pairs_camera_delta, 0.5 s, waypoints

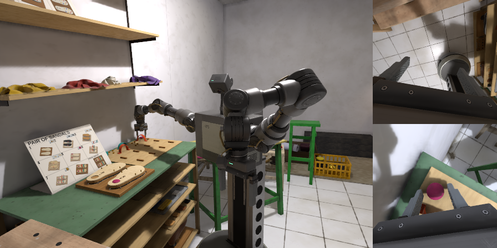R -398 109 2054, -4 87 50, 96 -11 27, 56. L 157 217 722, 5 97 22, -59 -15 79, 110. Base. Camera 568, -5 -97 -22

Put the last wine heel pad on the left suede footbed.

R: position x=+0 y=+2 z=+1 rotation rx=+0.1 ry=-0.1 rz=+0.1 grip=-40 | L: position x=+0 y=+0 z=+0 | base forward=+0 left=+0 turn_left=+0.0
